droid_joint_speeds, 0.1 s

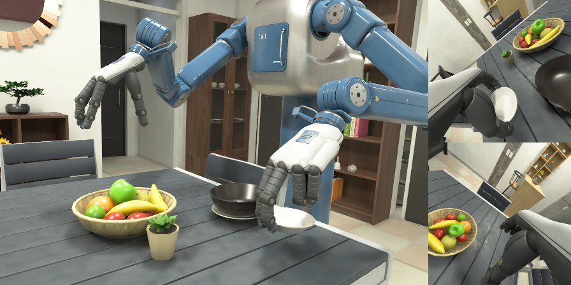R joints 50 6 -47 87 13 -91 47, 831 54 968, 0 0 -100, 100 0 0, 136, tips 21 -15 175, 30 148 177, 6 149 178, -18 150 173, -40 147 146. L joints -2 51 -3 106 41 -59 16, 650 518 813, 0 0 -100, -100 0 0, 99, tips 21 -9 176, 34 -129 178, 9 -130 178, -14 -60 80, -31 -59 72. Torso joints 442. Camera 1181 920 1061, -62 -77 -16, -78 62 4

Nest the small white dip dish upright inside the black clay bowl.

[0.00, 0.00, 0.00, 0.00, 0.00, 0.00, 0.00, 0.00, 0.000, 0.000, 0.000, 0.000, 0.000, 0.000, 0.000, 0.000, 0.000, 0.000, 0.000, 0.000, 0.000, 0.000, 0.000, -0.16, 0.03, 0.22, 0.46, -0.16, -0.06, 0.25, 0.38, 0.000, 0.000, 0.000, 0.000, 0.000, 0.000, 0.000, 0.000, 0.000, 0.000, 0.000, 0.000, 0.000, 0.000, 0.000, 0.000]
